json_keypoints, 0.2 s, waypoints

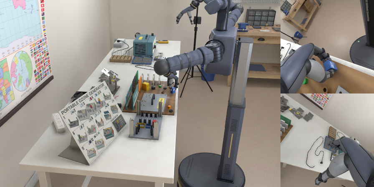R 361 -411 441, 0 0 -100, 100 0 0, 96, tips 15 -12 123, 21 106 124, 4 106 125, -13 107 122, -28 104 102. L 341 38 48, 0 0 -100, 50 87 0, 23, tips 15 -27 124, 23 -65 125, 6 -64 125, -10 -40 62, -21 -40 56. Base. Camera -45 1949 909, 29 -86 -42, -95 -32 0
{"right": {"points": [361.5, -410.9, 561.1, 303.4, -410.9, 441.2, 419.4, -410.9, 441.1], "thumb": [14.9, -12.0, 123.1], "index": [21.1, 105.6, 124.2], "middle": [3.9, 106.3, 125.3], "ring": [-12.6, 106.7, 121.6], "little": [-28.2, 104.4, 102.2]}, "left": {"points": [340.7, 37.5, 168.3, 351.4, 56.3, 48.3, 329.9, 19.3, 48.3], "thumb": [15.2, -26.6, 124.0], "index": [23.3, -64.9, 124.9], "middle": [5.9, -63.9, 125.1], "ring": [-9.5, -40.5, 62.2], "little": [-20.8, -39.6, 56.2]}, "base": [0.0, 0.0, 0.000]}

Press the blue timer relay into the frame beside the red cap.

{"right": {"points": [361.5, -410.8, 561.2, 303.5, -410.7, 441.2, 419.5, -410.7, 441.2]}, "left": {"points": [341.4, 46.9, 198.8, 348.0, 59.4, 78.8, 334.6, 34.9, 78.7], "thumb": [16.8, -47.0, 118.1], "index": [22.3, -56.2, 121.9], "middle": [5.5, -53.2, 121.2], "ring": [-9.5, -40.5, 59.3], "little": [-20.8, -39.6, 54.2]}}
